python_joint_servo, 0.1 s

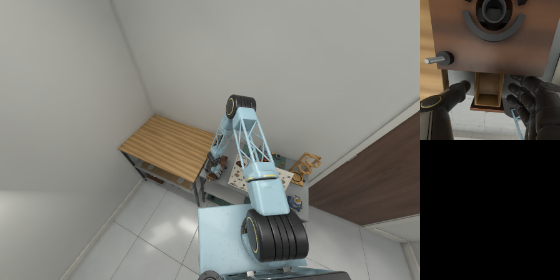R joints 1 75 15 108 70 -15 51, 586 125 43, 5 1 -100, -46 -88 -3, 81, tips 0 -54 176, 30 50 178, 0 50 178, -30 50 178. Torso joints 858. Base. Camera 17 197 1185, 64 -5 -77, -8 -100 0
arm.servo_j([0.009, 1.309, 0.259, 1.879, 1.219, -0.257, 0.893])
arm.gripper.move(0.081)
arm.move_thumb(0.000, -0.054, 0.176)
arm.move_index(0.030, 0.050, 0.178)
arm.move_middle(0.000, 0.050, 0.178)
arm.move_ring(-0.030, 0.050, 0.178)
torso.move(0.858)
base.move(0.000, 0.000, 0.000)

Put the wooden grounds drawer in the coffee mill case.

arm.gripper.move(0.087)
arm.move_thumb(0.000, -0.056, 0.176)
arm.move_index(0.030, 0.053, 0.178)
arm.move_middle(0.000, 0.054, 0.178)
arm.move_ring(-0.030, 0.053, 0.178)
